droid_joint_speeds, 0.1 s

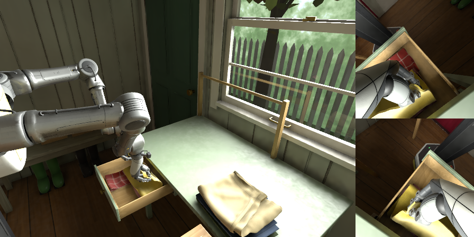R joints 88 29 -125 103 73 -39 -83, 593 -95 811, 63 3 -78, -78 -4 -63, 0, tips 19 50 132, 27 61 136, 7 60 136, -11 53 132. L joints 88 33 -127 105 72 -38 -85, 595 128 812, 63 -3 -78, 78 -4 63, 0, tips 19 -50 132, 28 -62 136, 6 -60 136, -11 -53 132. Torso joints 803. Base. Camera 263 -901 1598, 48 75 -46, 83 -55 -2

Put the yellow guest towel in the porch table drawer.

[-0.09, 0.00, -0.02, 0.08, -0.27, -0.03, 0.23, 1.00, 0.000, 0.000, 0.000, 0.000, 0.000, 0.000, 0.000, 0.000, 0.000, 0.000, 0.000, 0.000, -0.14, 0.03, -0.01, 0.09, -0.47, -0.04, 0.36, 1.00, 0.000, 0.000, 0.000, 0.000, 0.000, 0.000, 0.000, 0.000, 0.000, 0.000, 0.000, 0.000, -0.001, 0.000, 0.000, 0.00]
